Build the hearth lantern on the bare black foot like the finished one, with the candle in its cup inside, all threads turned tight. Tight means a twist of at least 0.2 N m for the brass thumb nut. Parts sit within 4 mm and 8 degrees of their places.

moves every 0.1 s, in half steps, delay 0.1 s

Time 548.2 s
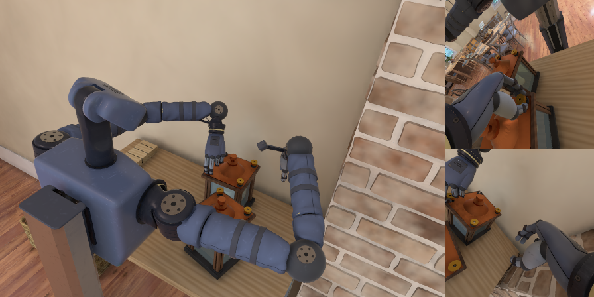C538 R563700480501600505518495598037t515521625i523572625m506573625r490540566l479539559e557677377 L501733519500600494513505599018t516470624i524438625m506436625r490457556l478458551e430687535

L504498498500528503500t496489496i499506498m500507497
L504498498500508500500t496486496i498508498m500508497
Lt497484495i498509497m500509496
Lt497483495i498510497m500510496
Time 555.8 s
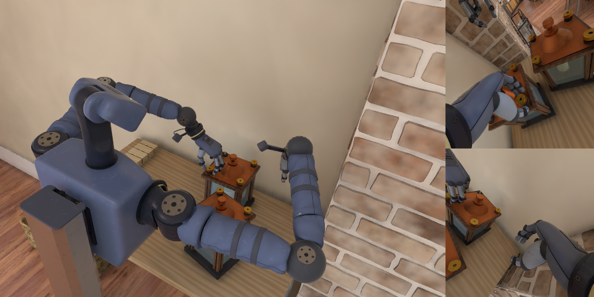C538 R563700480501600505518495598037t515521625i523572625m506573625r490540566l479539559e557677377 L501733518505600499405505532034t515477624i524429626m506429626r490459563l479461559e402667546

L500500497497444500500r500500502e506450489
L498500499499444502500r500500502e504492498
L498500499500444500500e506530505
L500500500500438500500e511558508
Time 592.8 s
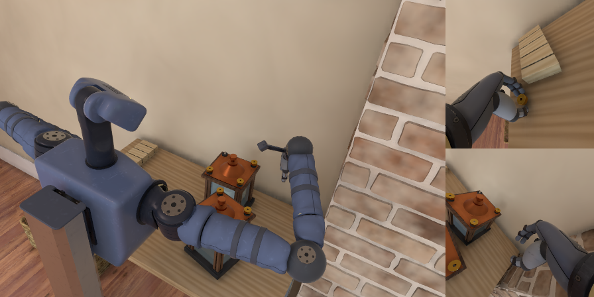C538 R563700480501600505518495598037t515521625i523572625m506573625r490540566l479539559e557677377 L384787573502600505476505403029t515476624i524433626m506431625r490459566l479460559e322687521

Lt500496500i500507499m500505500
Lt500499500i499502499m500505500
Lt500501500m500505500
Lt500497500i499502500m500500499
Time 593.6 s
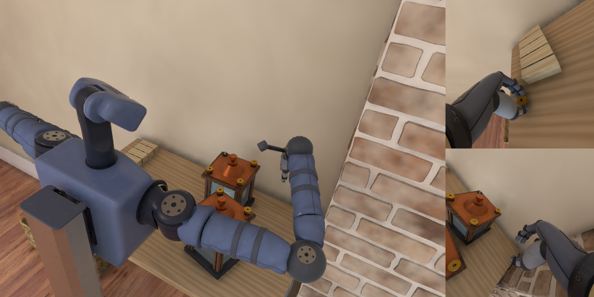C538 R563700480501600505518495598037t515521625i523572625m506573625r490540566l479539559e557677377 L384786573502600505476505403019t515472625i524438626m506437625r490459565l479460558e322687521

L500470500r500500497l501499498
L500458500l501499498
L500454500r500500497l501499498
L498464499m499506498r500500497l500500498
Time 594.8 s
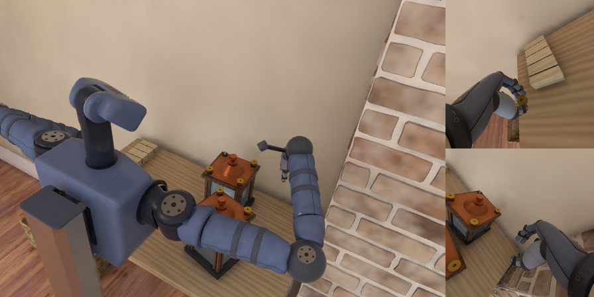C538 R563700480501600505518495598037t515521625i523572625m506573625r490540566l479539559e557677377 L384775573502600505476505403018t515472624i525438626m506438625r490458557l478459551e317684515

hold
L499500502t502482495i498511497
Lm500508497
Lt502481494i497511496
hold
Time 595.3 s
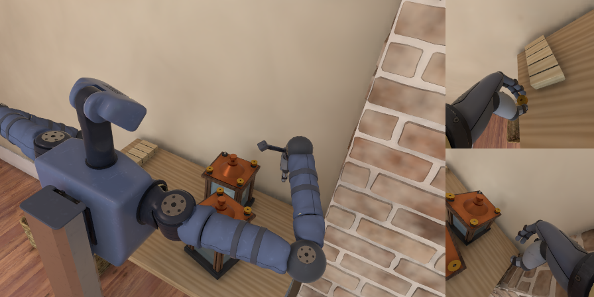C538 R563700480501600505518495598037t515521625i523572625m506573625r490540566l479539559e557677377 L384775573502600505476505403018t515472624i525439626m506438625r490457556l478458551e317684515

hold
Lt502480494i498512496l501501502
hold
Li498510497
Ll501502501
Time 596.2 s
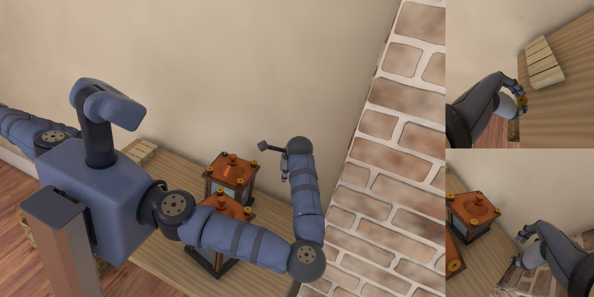C538 R563700480501600505518495598037t515521625i523572625m506573625r490540566l479539559e557677377 L384775573502600505476505403018t515472624i524438626m507438625r490457556l479461553e317684515

hold
L511494498
L525488496
L546480492
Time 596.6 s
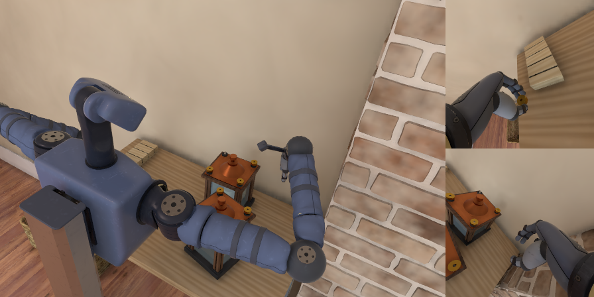C538 R563700480501600505518495598037t515521625i523572625m506573625r490540566l479539559e557677377 L386774573502600505476505403018t515472624i524438626m507438625r490457556l479461553e318684516

L567474487503498500500
L585466483
L596462481500498500500
L599460481500498500500e564496562
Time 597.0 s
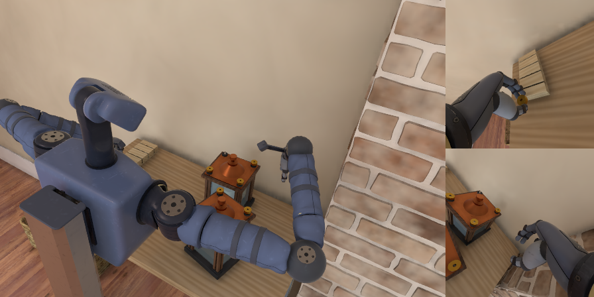C538 R563700480501600505518495598037t515521625i523572625m506573625r490540566l479539559e557677377 L401768570502600506477507403018t515472624i524438626m507438625r490457556l479461553e323685522

L599460481
L599460481502498501500
L600460479
L600460479501498498500
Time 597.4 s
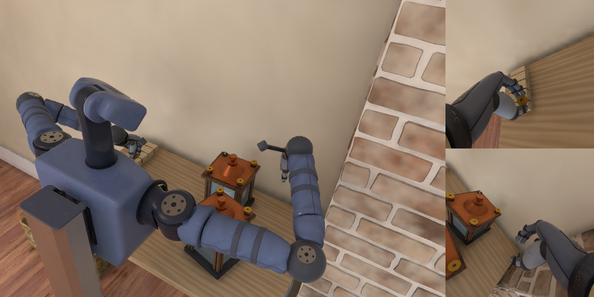C538 R563700480501600505518495598037t515521625i523572625m506573625r490540566l479539559e557677377 L422760566501600507479507403018t515472624i524438626m507438625r490457556l479461553e338684535

L599460481e596488546
L599460481e602482541
L600458482502498501500
L599460481503498500500
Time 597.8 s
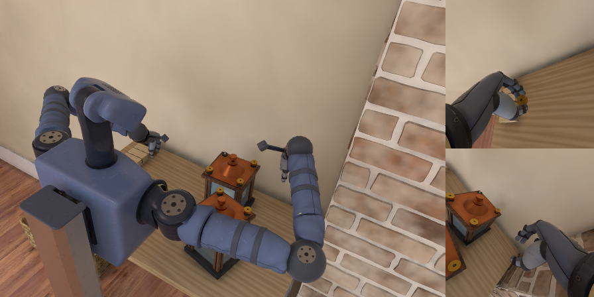C538 R563700480501600505518495598037t515521625i523572625m506573625r490540566l479539559e557677377 L444751562502600508480508402018t515472624i524438626m507438625r490457556l479461553e358682545

L599460481
L597460480e603484509
L597460480503498500500e608480502
L599458481e605482496
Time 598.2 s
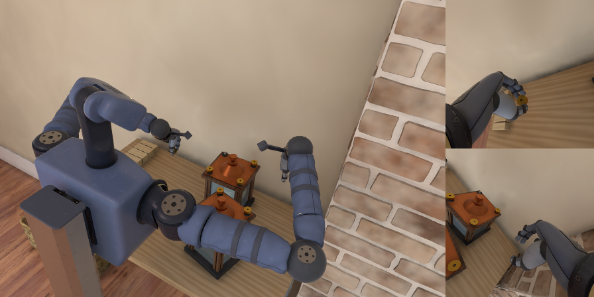C538 R563700480501600505518495598037t515521625i523572625m506573625r490540566l479539559e557677377 L466742557502600509481509402018t515472624i524438626m507438625r490457556l479461553e381680549

L600460479e600486489
L599458481501498498500e600484482
L597460480e594488477
L597460480501498498500e594486470
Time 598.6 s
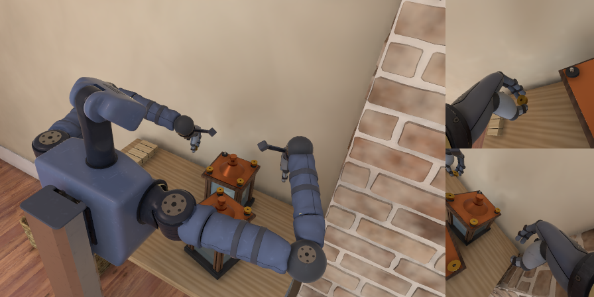C538 R563700480501600505518495598037t515521625i523572625m506573625r490540566l479539559e557677377 L488733553502599510483510402018t515472624i524438626m507438625r490457556l479461553e403676547

L596462481e591486465
L593464482503498500500e584488460
L585474483e582492456
L565490486
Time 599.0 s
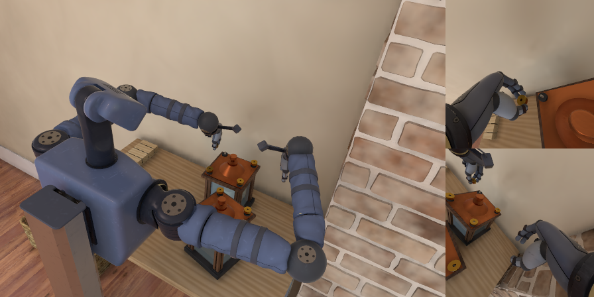C538 R563700480501600505519495598037t515521625i523572625m506573625r490540566l479539559e557677377 L508725549501599511484511402018t515472624i524438626m507438625r490457556l479461553e423673540

L543504492e537518477
L521514498e521526488
L507516500e508522496
L500510500e499518502
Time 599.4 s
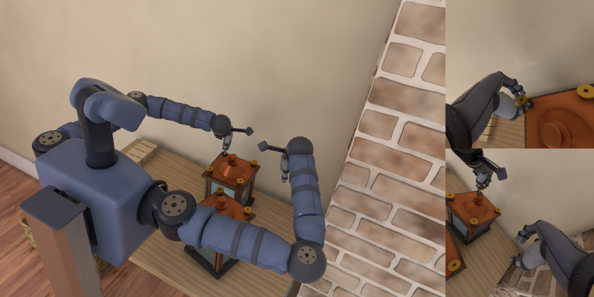C538 R563700480501600505518495598037t515521625i523572625m506573625r490540566l479539559e557677377 L517727547501599511484511402018t515472624i524438626m507438625r490457556l479461553e433676534

Le499506502
hold
L498500499
hold
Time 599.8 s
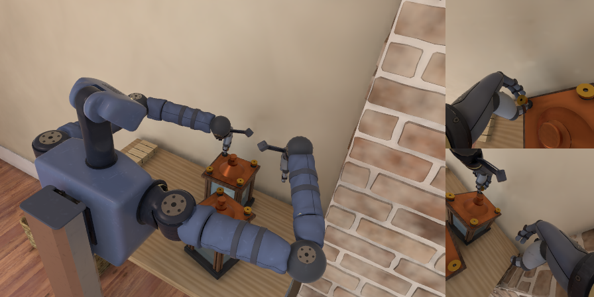C538 R563700480501600505518495598037t515521625i523572625m506573625r490540566l479539559e557677377 L517728547502599511484512402018t515472624i524438626m507438625r490457556l479461553e433678534

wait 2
L500500500
L500502500499500502500
L500502500496500502500
L500502500
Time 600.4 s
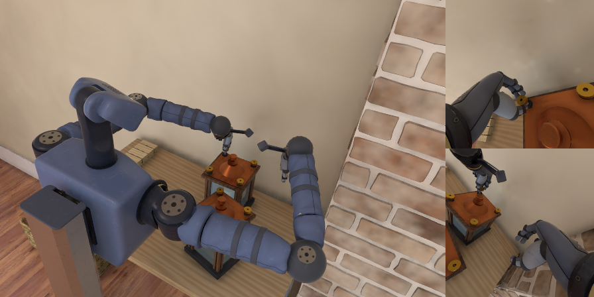C538 R563700480501600505518495598037t515521625i523572625m506573625r490540566l479539559e557677377 L517728547501599511484511402018t515472624i524438626m507438625r490457556l479461553e433678534

L499502502496500502500
L499502502496500502500
L500502500
L500502500499500502500
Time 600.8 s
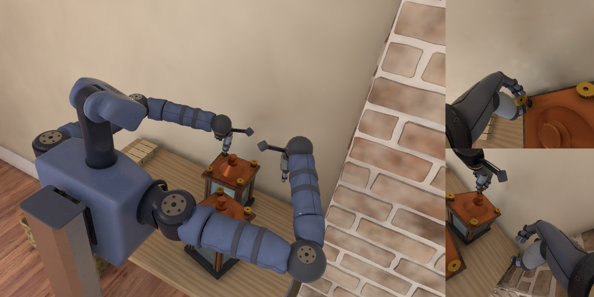C538 R563700480501600505518495598037t515521625i523572625m506573625r490540566l479539559e557677377 L517728547500600508484508402018t515472624i524438626m507438625r490457556l479461553e433678534

L500504500
L500506500
L499508502
L499510502
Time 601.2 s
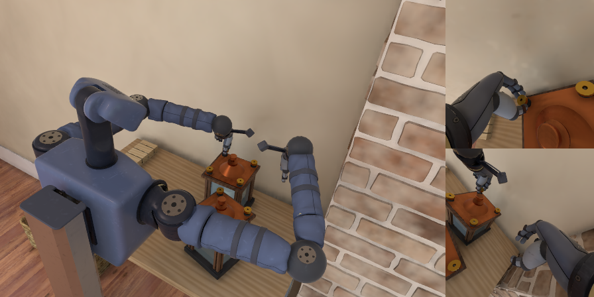C538 R563700480501600505518495598037t515521625i523572625m506573625r490540566l479539559e557677377 L517730547499600507484507402018t515472624i524438626m507438625r490457556l479461553e433679533

L497508500
L500506500
hold
L500502500
hold
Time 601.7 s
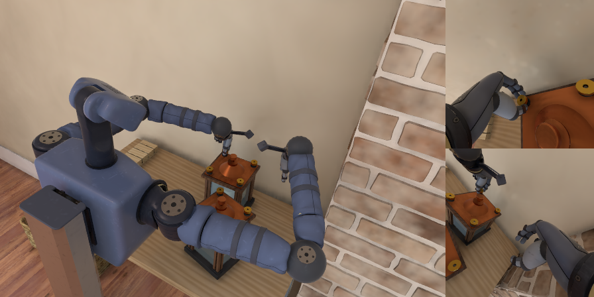C538 R563700480501600505518495598037t515521625i523572625m506573625r490540566l479539559e557677377 L517731547499600507484507402018t514472624i524438626m507438625r490457556l479461553e433680533

hold
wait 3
L500502500500524500500
L500502500500550500500
L499502502500574500500e433498540
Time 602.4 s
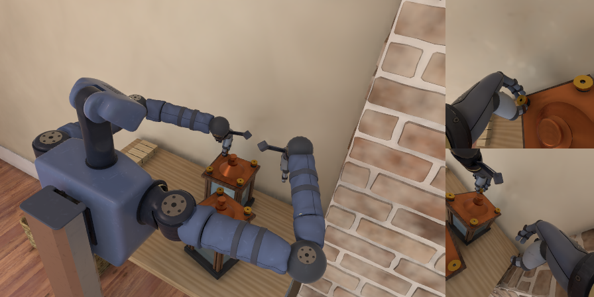C538 R563700479501600505518495598037t515521625i523572625m506573625r490540566l479539559e557677377 L517731547500600508467507406018t514471624i524438626m506438625r490457556l479461553e429680537

L499502502498590499500
L499502502498596499500e424506539
L502504501500596500500
L502502501501586498500e454500518
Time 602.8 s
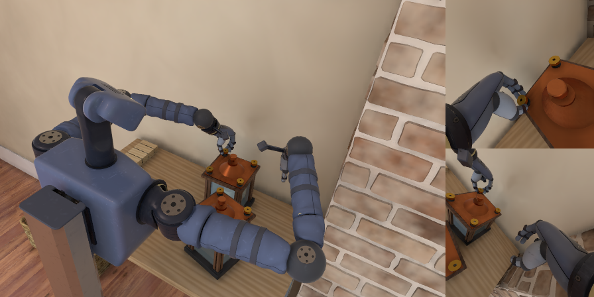C538 R563700480501600505518495598037t515521625i523572625m506573625r490540566l479539559e557677377 L517731547504600505414506449018t515472624i524439626m506438625r490457556l479461553e414681544

L500502503500576497500
L500502503498574499500
L502502501500572500500
L502502501500572500500
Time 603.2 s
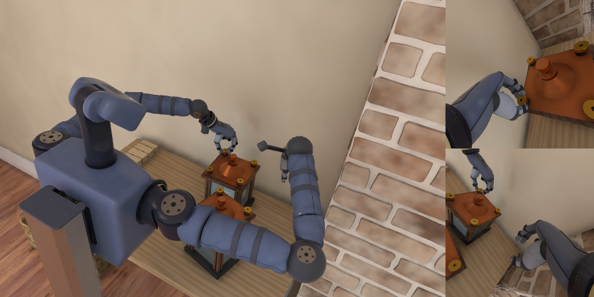C538 R563700480501600505518495598037t515521625i523572625m506573625r490540566l479539559e557677377 L517731547507600502400507502018t516472624i524438626m506439625r490457556l479461553e410684545

L502502501498576499500
L503502502498580499500
L503502502500580500500
L502502501500570500500
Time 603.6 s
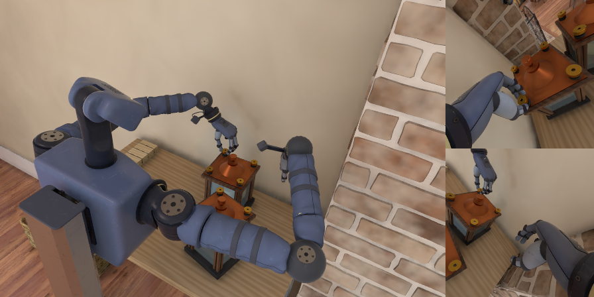C538 R563700480501600505518495598037t515521625i523572625m506573625r490540566l479539559e557677377 L517731547507600498414507550018t517472624i524438626m506439625r490457556l479461553e417689542

L502502501500554500500
L502502501500528500500
hold
hold
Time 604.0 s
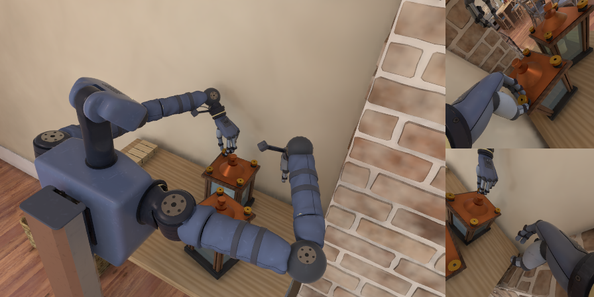C538 R563700479501600505518495598037t515521625i523572625m506573625r490540566l479539559e557677377 L517731547507600496434507575018t518472624i524438626m506439625r490457556l479461553e430688535

hold
Lt499488497i499507498m500504498l500501501
L502502501499494502500t500498500i500501500m500501500l500500501
L502502501499472502500t500501500i500499500m500499500l500499500e462504524
